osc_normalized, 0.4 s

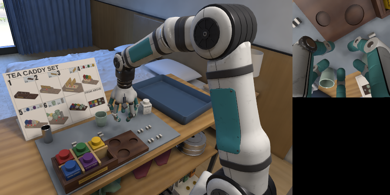R 561 -159 135, 4 -3 -100, 98 -19 5, 49, tips 0 -33 147, 31 -10 147, 19 26 146, -19 26 146, -31 -10 146. Camera 89 378 651, 48 -72 -51, -80 -59 8

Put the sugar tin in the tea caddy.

[0.101, -0.557, -0.003, 0.004, -0.013, -0.070, 0.39, 0.000, 0.000, 0.000, 0.000, 0.000, 0.000, 0.000, 0.000, 0.000, 0.000, 0.000, 0.000, 0.000, 0.000, 0.000]
